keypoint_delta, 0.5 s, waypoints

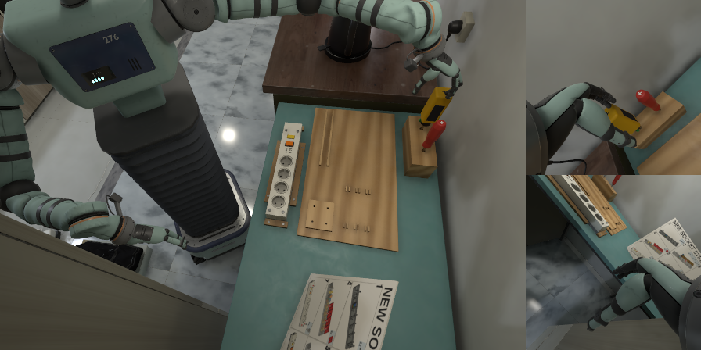R -322 710 225, 0 100 0, 99 0 -10, 81, tips 13 -10 103, 18 89 104, 3 90 105. L 389 570 558, 0 100 0, -97 0 24, 66, tips 13 2 105, 18 -77 106, 3 -77 106. Base. Camera 819, -8 86 50, 100 9 0

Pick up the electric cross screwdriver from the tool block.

R500500500t500500500 L540500522504500497497500507t500500500i500500500m500500500 B500500500
